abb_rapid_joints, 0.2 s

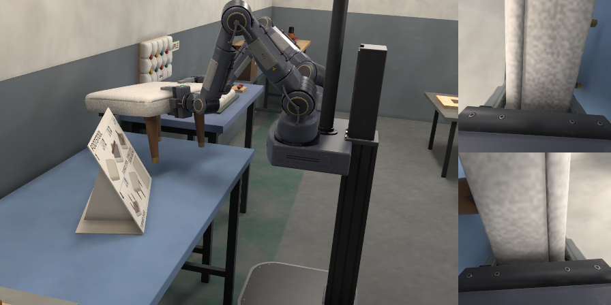R joints 28 53 26 108 -84 -46 -72, 550 -33 262, 50 87 -3, 14 -5 99, 75. L joints 3 37 -12 123 133 62 -85, 553 147 270, 84 -52 -14, -14 5 -99, 75. Torso joints 579. Base. Camera -107 1960 734, 21 -92 -32, -97 -24 6
T_ROB_R: MoveAbsJ [27.7,52.8,25.8,107.6,-84.5,-46.3,-72.1], vmax, fine, tool0;
T_ROB_R: g_MoveTo 75.0;
T_ROB_L: MoveAbsJ [3.2,37.5,-12.4,123.1,132.8,62.5,-85.4], vmax, fine, tool0;
T_ROB_L: g_MoveTo 75.0;
Set_torso [579.0];
Set_base [0.0,0.0,0.0];

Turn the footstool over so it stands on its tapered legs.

T_ROB_R: MoveAbsJ [28.5,58.8,24.8,107.9,-81.5,-49.2,-87.3], vmax, fine, tool0;
T_ROB_R: g_MoveTo 59.7;
T_ROB_L: MoveAbsJ [9.2,49.4,-12.3,120.3,130.3,78.5,-93.0], vmax, fine, tool0;
T_ROB_L: g_MoveTo 59.5;
Set_torso [579.9];
